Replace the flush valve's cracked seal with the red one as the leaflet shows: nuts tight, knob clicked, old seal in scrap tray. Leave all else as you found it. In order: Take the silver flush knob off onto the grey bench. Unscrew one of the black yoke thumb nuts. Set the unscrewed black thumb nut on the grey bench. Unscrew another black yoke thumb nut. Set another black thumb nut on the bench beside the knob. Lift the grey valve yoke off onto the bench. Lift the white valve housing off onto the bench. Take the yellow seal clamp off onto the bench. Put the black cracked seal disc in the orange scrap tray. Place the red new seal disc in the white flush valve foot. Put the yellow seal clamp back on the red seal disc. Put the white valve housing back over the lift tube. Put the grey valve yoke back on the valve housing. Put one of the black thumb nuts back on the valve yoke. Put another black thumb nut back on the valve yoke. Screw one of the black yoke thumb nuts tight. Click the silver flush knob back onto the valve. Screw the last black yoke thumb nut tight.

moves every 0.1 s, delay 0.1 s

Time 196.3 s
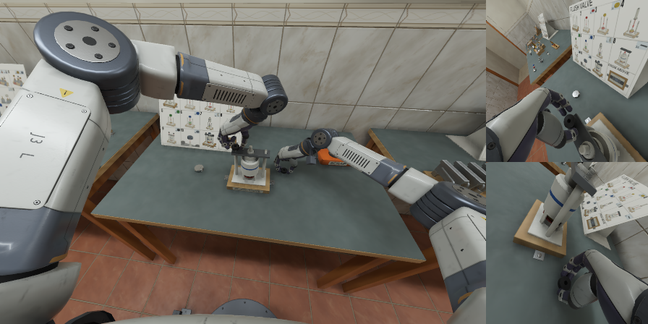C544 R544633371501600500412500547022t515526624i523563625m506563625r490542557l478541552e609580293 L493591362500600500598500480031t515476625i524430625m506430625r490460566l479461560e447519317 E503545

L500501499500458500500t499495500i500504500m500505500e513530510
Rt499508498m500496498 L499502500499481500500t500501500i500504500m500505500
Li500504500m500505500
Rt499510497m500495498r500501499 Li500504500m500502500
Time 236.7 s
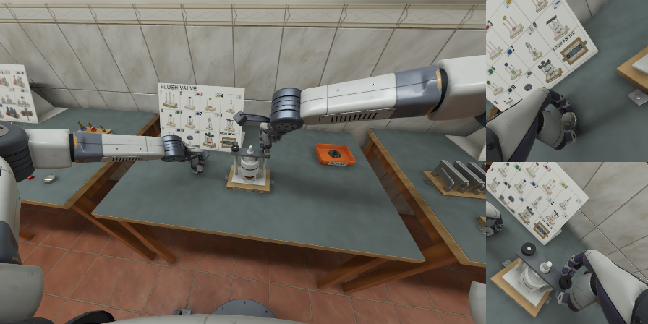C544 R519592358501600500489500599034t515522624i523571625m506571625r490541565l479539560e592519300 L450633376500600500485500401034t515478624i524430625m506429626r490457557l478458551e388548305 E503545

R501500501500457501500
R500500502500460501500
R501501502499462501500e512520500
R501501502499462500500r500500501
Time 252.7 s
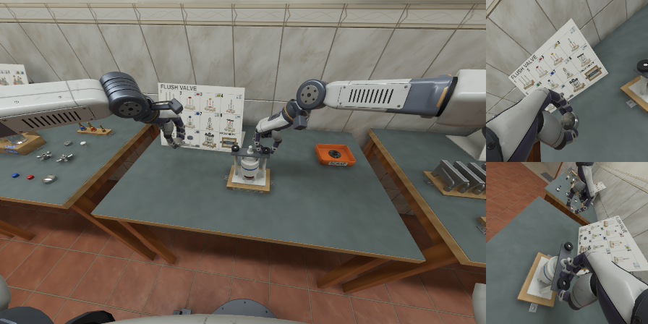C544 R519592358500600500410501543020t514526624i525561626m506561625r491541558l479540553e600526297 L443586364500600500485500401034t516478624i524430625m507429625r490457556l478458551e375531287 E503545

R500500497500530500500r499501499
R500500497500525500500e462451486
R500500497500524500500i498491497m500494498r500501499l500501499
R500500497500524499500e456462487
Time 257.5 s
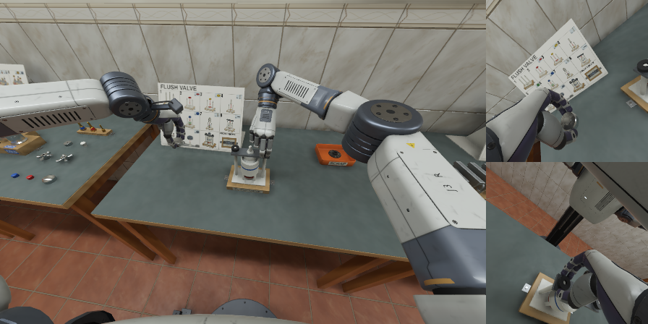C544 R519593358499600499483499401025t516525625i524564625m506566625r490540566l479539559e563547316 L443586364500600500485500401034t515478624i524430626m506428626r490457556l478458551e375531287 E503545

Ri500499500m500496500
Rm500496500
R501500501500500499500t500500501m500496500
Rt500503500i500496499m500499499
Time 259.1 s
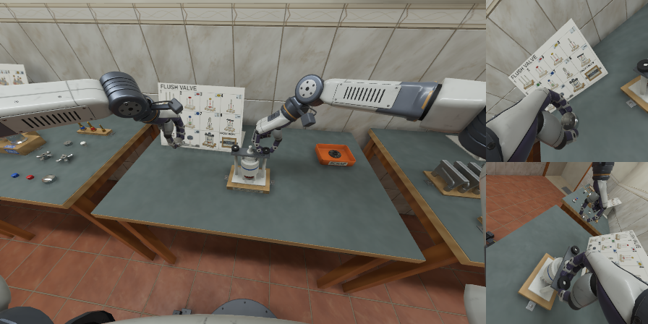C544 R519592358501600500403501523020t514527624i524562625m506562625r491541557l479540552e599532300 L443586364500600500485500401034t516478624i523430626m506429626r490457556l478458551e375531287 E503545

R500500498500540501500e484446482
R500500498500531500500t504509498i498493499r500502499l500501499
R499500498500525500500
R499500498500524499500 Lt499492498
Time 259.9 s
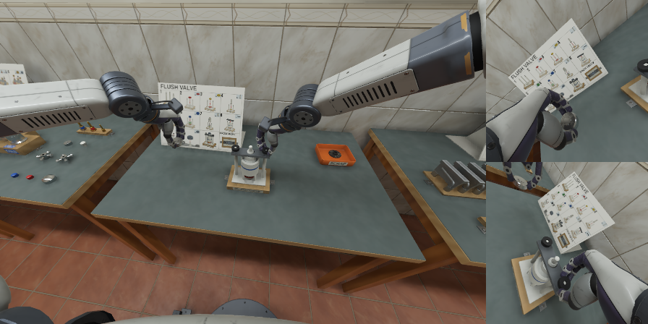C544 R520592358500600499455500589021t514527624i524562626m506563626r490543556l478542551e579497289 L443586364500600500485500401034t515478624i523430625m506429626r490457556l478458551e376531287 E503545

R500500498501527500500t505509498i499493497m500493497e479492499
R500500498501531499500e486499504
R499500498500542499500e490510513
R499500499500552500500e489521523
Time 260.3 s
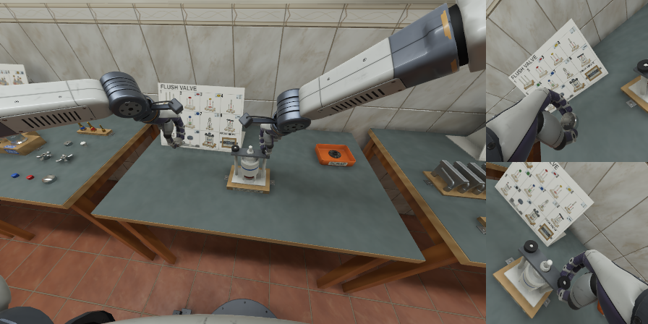C544 R520593358500600500496500600020t516527624i524563626m506563625r490543556l478542551e572494289 L443586364500600500485500401034t515478624i523430625m506429626r490457556l478458551e375531287 E503545

R498500499500557500500e488531530
R498500499500559499500e486540534
R498499499500559499500t502508498e483546535
R498499499499558499500
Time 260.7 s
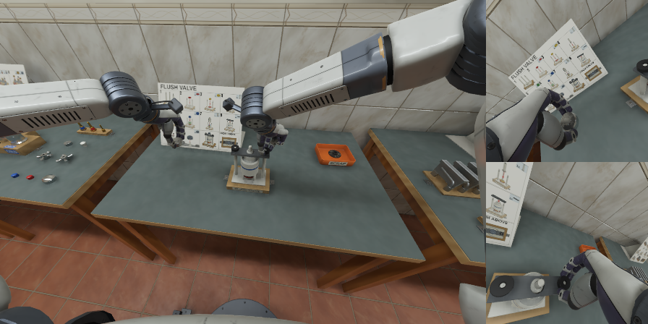C544 R520592358500600500570500571020t516527624i524562625m506562625r490543556l478542551e567506300 L443586364500600500485500401034t515478624i523430625m506429626r490457556l478458551e375530287 E503545

R498500499499558499500
R498499499500559499500t501506499i499496499m500496499
R497499499500559500500t500502500i500499500m500499500e475533515
R498500500500545500500t500499500i500502500m500502500e488533513
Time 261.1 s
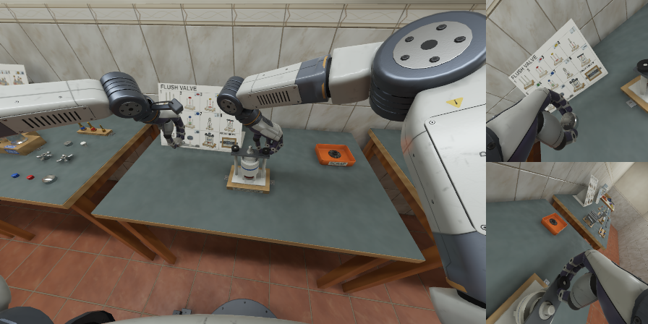C544 R520593358500600500600500496021t515527624i524563626m506563626r490543556l478542551e556519309 L443586364500600500485500401034t515478624i523430625m506429626r490457556l478458551e375531287 E503545

R499500500499504499500t500496500i500503499m500503499
R499500499499465499500t500493500i500508499m500507499r500500501l500500501
R499499498500447500500t500495500i499508500m500507500r500498504l500499504
R500499499500443500500t500499500i499505500r500499503l500499503
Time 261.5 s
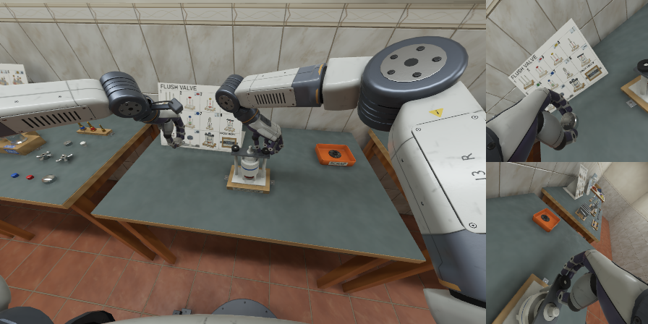C544 R519593358500600500600500503032t515522624i524569625m507569625r490543557l478542551e556524311 L443586364500600500485500401034t515478624i523430625m506429626r490457556l478458551e375531287 E503545

R501500500500443500500i500501500m500501500r500498506l501498505
R501500501500444500500i500499500l500500503
R500500500500443501500r500500504l500500503
R500499499500444501500r500500502l500500502e551502485
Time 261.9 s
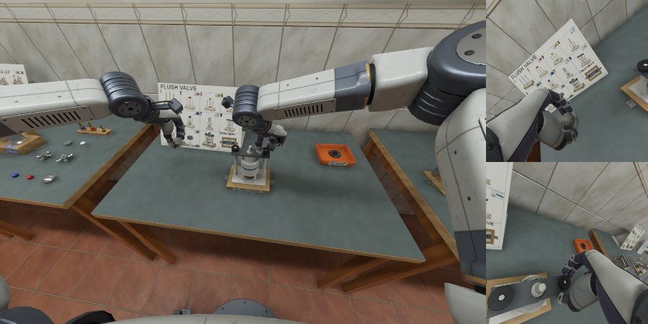C544 R519592358501600500566500575035t515522624i524572625m507572625r490540563l478540557e572519307 L443586364500600500485500401034t515478624i523430625m506429626r490457556l478458551e375531287 E503545

R500500499500444501500r500500502
R501500500500445500500r500500502e549511482
R501501501500447500500l501500501
R501500501500450501500r500500501
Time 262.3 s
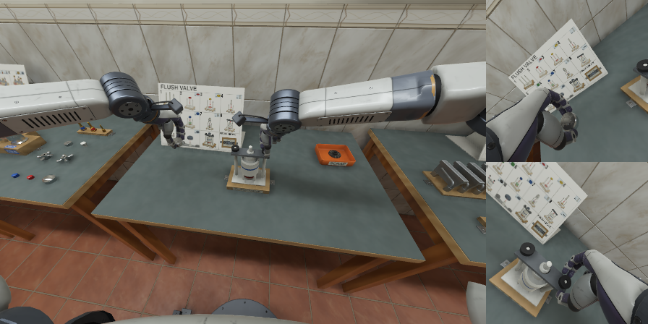C544 R519592358501600500492500600034t515522624i524571625m507572625r490540565l478540558e592522301 L443586364500600500485500401034t515478624i523430625m506429626r490457556l478458551e375531287 E503545

R501501501499454501500e526517490
R501500501499459501500l500499501
R500500502500461501500
R500501501500460501500
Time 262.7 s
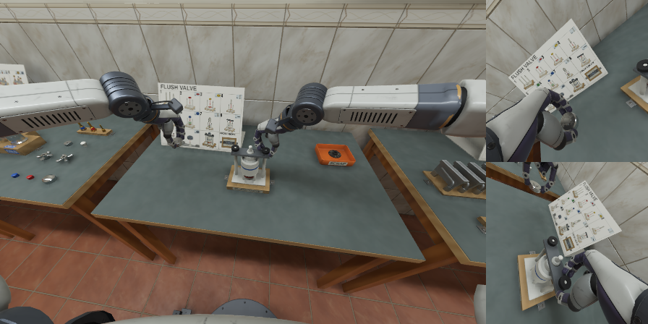C544 R519592358501600500434501575034t515522624i524571625m507572625r490540566l479539559e603529296 L443586364500600500485500401034t515478624i523430625m506429626r490457556l478458551e375531287 E503545

R501501501499459501500
R501501501499457500500
R500500501500453500500
R499500500500449500500
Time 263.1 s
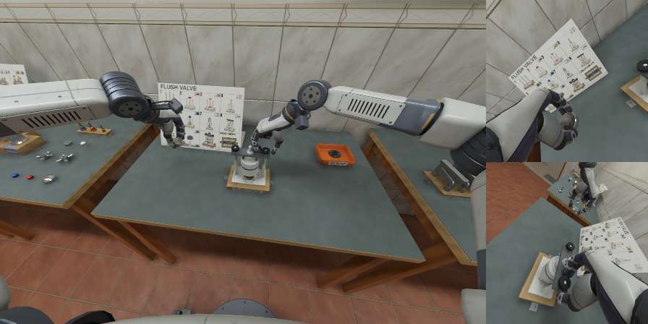C544 R519592358501600500403501526034t515522624i524571625m507572625r490540566l479539560e604541299 L443586364500600500485500401034t515478624i523430625m506429626r490457556l478458551e375531287 E503545

R499501500500445500500e462517524
R499501500500444500500
R500500500500443500500
R500500500500442499500t500504500i500496500m500495500e440500522
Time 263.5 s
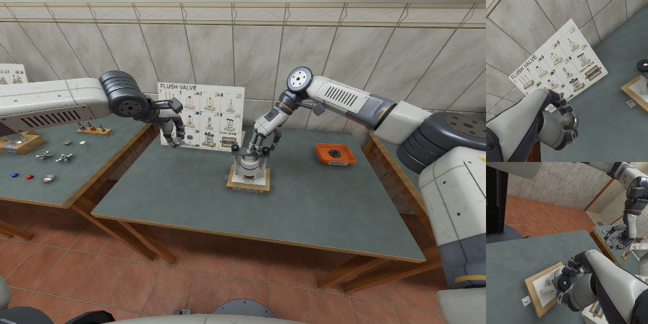C544 R519592358500600500413500451034t515522624i524571625m507571625r490540566l479539560e591549309 L443586364500600500485500401034t515478624i523430625m506429626r490457556l478458551e375530287 E503545

R500501500500443499500
R499500500500449499500t500504500i500496500m500495500e445491511
R500500500500468498500t499500500i500496500m500495500
Rt500499500i500496500m500495500
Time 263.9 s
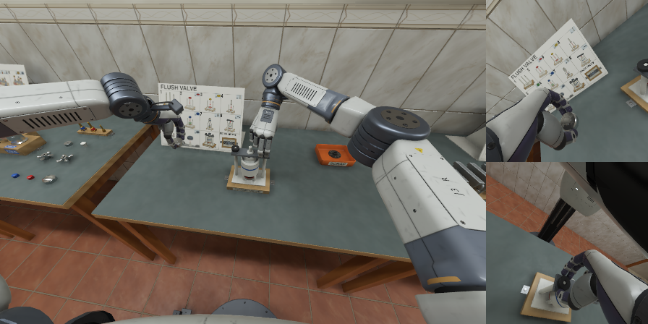C544 R519593358498600500470499405026t515525624i524567625m507566625r490540566l479539560e568549316 L443587364500600500485500401034t515478624i523430625m506429626r490457556l478458551e375530287 E503545

R501499500i500495500m500495500
Rt500499500i500495500m500495500
Rt500501500i500499500m500499500
Rt500506499i500499499m500498499r500500499l500500499
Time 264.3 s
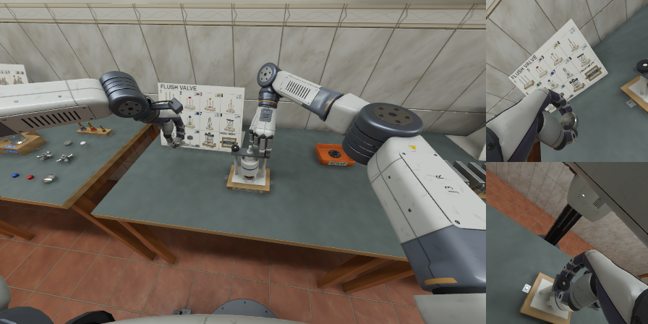C544 R519592358500600500475500403024t515523624i524563626m507561626r490540566l479539560e565548316 L443586364500600500485500401034t515478624i523430625m506429626r490457556l478458551e375531287 E503545

R501500501500505500500t501510498i499497498m499496497r500500497l501500497
R501501501500523500500t501512497i499495498m499495497
R501500500500542500500t501510498r500500497l501501497e542501493
R501500500500552500500i499494499m500494498r500500497l501500497
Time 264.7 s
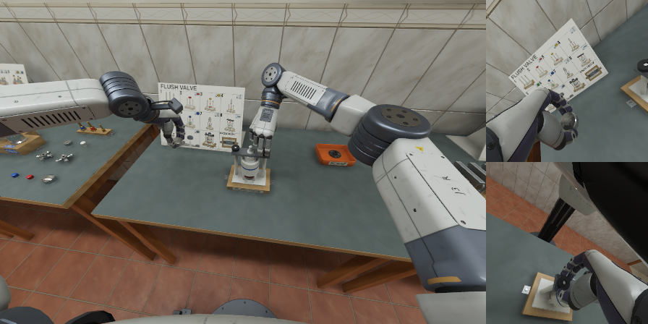C544 R519593358500600500455500411021t515527624i524563625m506562625r490540563l479539557e568549316 L443586364500600500485500401034t515478624i523430625m506429626r490457556l478458551e375531287 E503545

R501500500500554500500r500500497l500500498
R501500500500554500500r500500497l500500498e555499479
R501500500501555501500r500500497l500500498
R501500499501555501500e546485474
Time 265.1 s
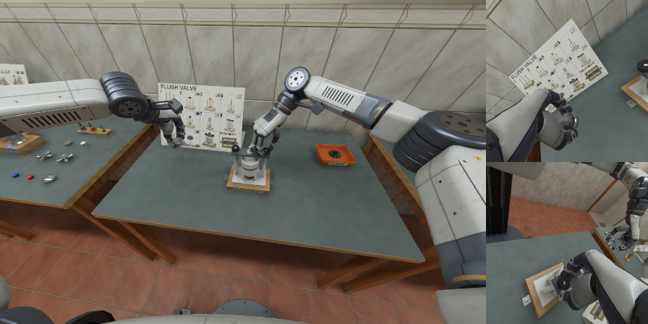C544 R519593358501600500406501466021t514527624i524563625m506562625r490540560l479539554e589549309 L443587364500600500485500401034t515478624i523430625m506429626r490457556l478458551e375531287 E503545

R501500499501553501500t502510498r500501498l500501498
R501500499500548501500e523470479
R501500499500544501500
R500500498500542500500r499501499l500501499
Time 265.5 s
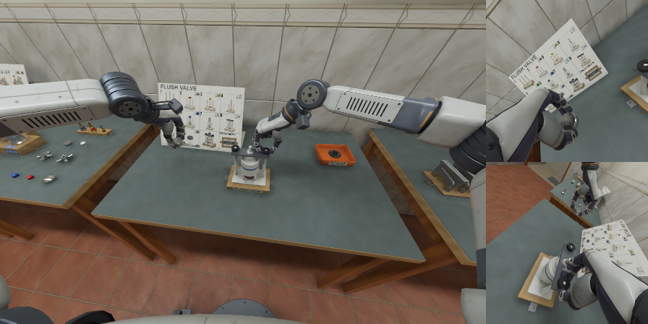C544 R519592358501600500407501537021t514527624i524563625m506562625r491541558l479540552e604541300 L443586364500600500485500401034t515478624i523430625m506429626r490457556l478458551e375530287 E503545

R500500498500540500500e495461490
R500500498501538500500
R500500498501539500500t503509498i499494498m500493497r500501499l500501500e488477499
R500500498500541499500
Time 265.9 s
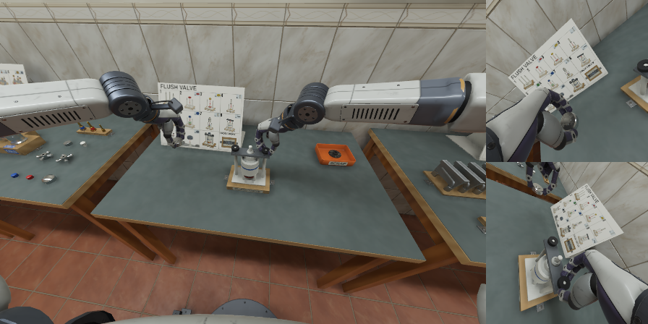C544 R519592358500600500441500581021t514527624i524563626m506562626r490542557l478541551e603526295 L443586364500600500485500401034t515478624i523430625m506429626r490457556l478458551e375531286 E503545

R500500498500545499500
R499500498500549499500
R499500498500552499500
R499500498500554499500e452488516
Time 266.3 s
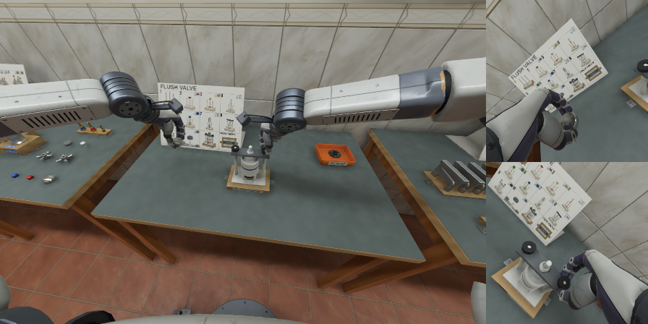C544 R519593358500600499503501600021t513527624i524563625m506563626r490542556l478542551e594520299 L443586364500600500485500401034t515478624i523430625m506429626r490457556l478458551e375531287 E503545

R499500498500554499500
R499500498500554499500t507509498m499491497r500501499
R498500499500554499500e451503514
R499500498500555498500
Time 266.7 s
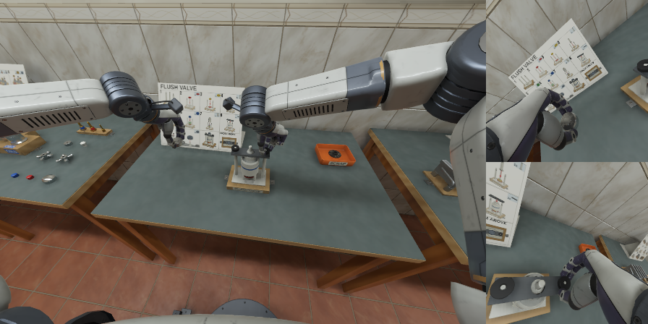C544 R519592358499600500571501570021t513527624i524562625m506563626r490543556l478542551e576517305 L443586364500600500485500401034t515478624i523430625m506429626r490457556l478458551e375531287 E503545

R499500498500548498500
R499500496499529499500
R499500497
hold
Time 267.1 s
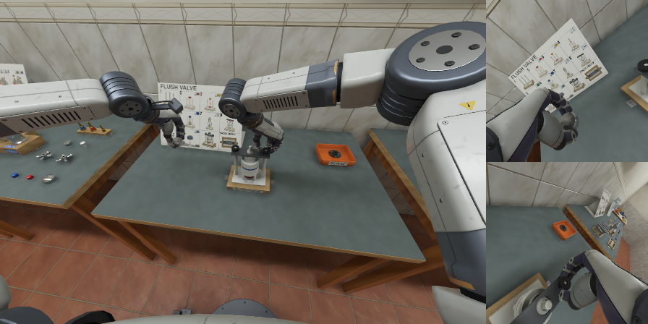C544 R519592358500600501597500524020t515527624i524562625m506564626r490543556l478542551e562521309 L443586364500600500485500401034t515478624i523430625m506429626r490457556l478458551e375531286 E503545

hold
R499500498499504500500
R499500498499510500500t505518495i498491497m499485493r500499501
R499500498500522500500t506530488i497484494m499479489l501499501e486505503
